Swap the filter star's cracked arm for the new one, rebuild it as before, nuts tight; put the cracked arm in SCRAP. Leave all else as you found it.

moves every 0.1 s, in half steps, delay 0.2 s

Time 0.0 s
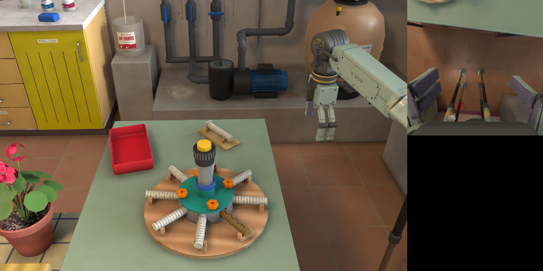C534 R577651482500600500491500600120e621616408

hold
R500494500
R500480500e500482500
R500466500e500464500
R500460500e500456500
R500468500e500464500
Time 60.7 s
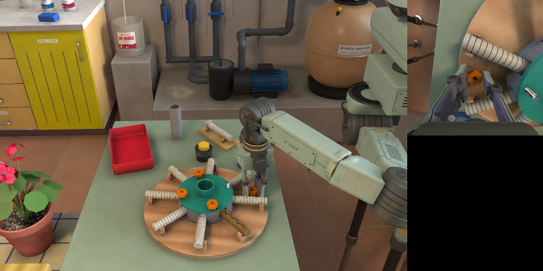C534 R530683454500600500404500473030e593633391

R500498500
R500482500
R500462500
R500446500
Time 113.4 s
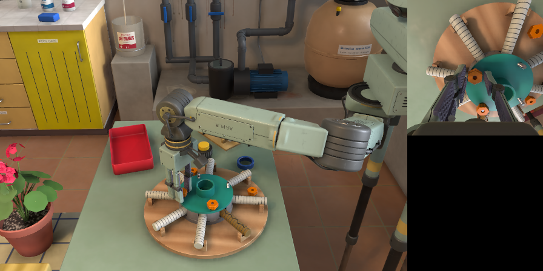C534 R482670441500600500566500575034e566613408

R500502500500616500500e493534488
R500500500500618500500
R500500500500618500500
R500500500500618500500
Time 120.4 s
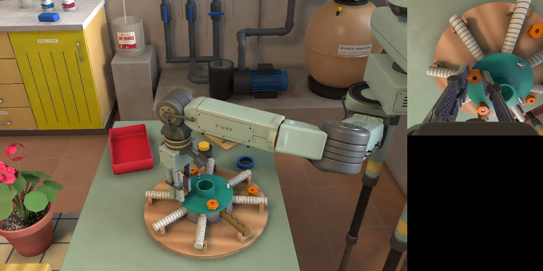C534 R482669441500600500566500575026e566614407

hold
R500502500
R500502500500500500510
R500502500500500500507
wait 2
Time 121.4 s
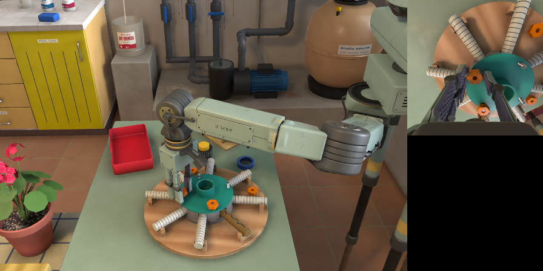C534 R482670441500600500568500574033e566614407

R500502500500618500500
R498500499500620500500
R500500500500610500488
R500500500500570500500
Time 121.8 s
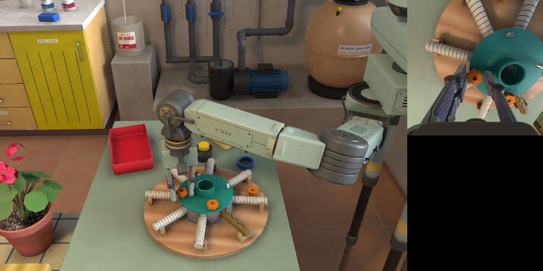C534 R482670441500600500600500503033e565619406

R500500500500526500500
hold
hold
hold
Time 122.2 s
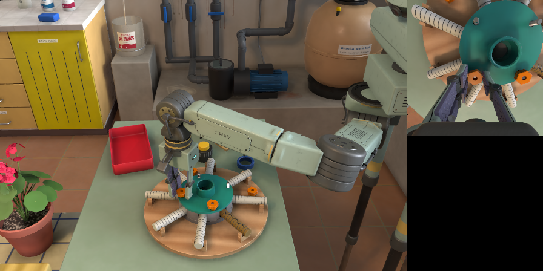C534 R482670441500600500588500452027e564622405

R500500500500492500493
R500498500500450500504e502496501
R500498500500406500500
R500498500500386500500
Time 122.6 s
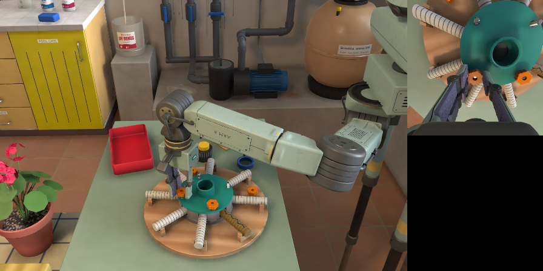C534 R482670441500600500589500454026e564622405

R500498500500380500500
R500498500500380500500
R500498500500390500500
R500498500500428500500
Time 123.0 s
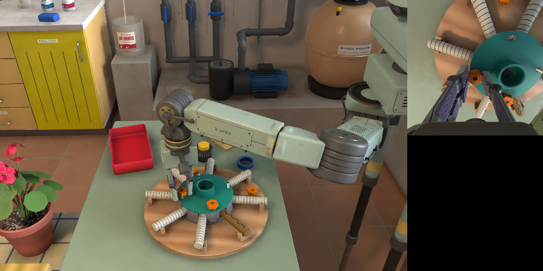C534 R482669441500600500595500532026e565618406

hold
hold
hold
R500484500500500500500
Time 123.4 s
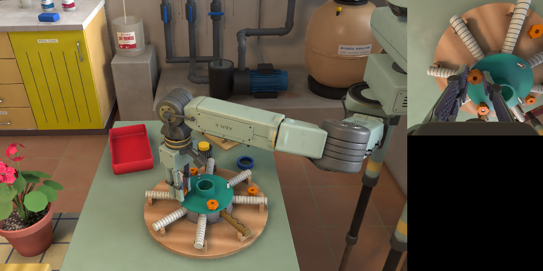C534 R482669441500600500566500575026e566613408

R500468500
R496462499500510500500
R492468498500524500500
R488480497500556500500e487512503
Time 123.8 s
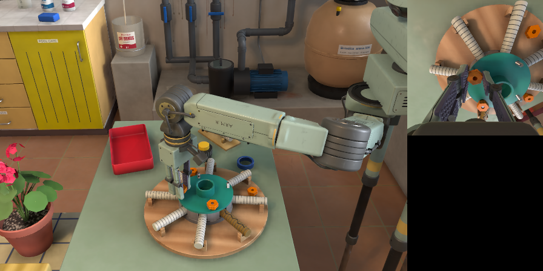C534 R482666441500600500566500575026e566612408

R485492496500586500500e482526499
R483500495500602500500
R483504495500608500500
R483504495500608500500
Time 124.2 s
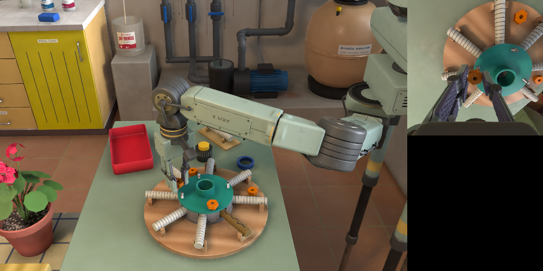C534 R480661440500600500590500544026e563614409

R483504495499608502500
R483504495499610502500
R483504495498608499500
R483506495498606499500
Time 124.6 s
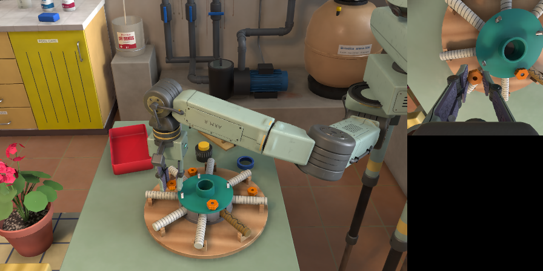C534 R476662439500600500594500465026e559619410

R483506495500608500500
R483506495500610500500
R483506495499608502500
R485506496499606502500e490504506
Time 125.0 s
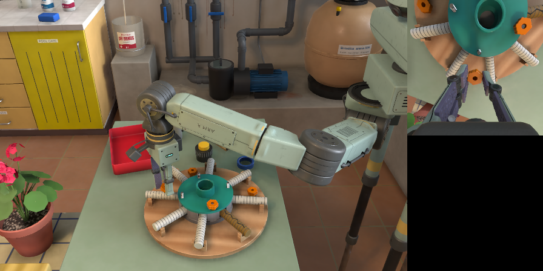C534 R472663438500600500539500408026e555623411

R485506496500606500500e493496509
R485508496500606500500e489500509
R485508496500608500500
R487510496500606500500
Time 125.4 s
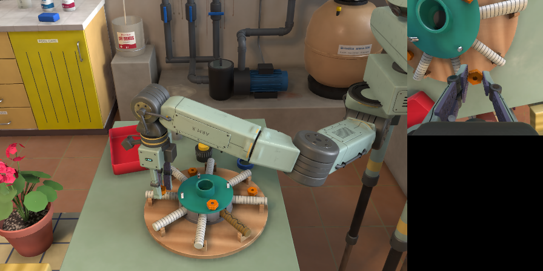C534 R468664437500600500460500408026e553624413

R488516497500596500500
R490536497500562500500
R493558496499526502500
R497566497
